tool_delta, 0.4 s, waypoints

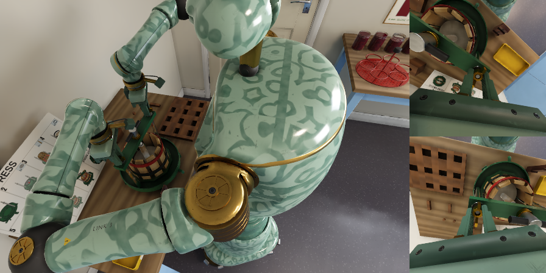R -255 561 553, 0 100 0, 13 0 -99, 19. L -313 563 346, 1 100 0, 13 0 -99, 19. Base. Camera 1628, -5 80 60, 100 6 0

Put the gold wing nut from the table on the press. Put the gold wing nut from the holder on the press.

R500500502500500500491 L500500499500500500491 B500500500
